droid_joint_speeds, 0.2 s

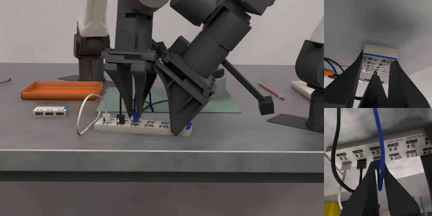R joints 58 32 82 52 98 28, 290 62 35, 24 13 -96, -49 87 -1, 12. L joints 36 -21 153 13 74 -20, 249 124 13, 30 -55 -78, 88 48 0, 39. Camera 826 559 230, -75 -61 -25, -64 77 1

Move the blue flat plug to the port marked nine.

[0.00, 0.00, 0.01, -0.02, 0.00, 0.00, 0.97, 0.00, 0.00, 0.00, 0.00, 0.00, 0.00, 0.61]
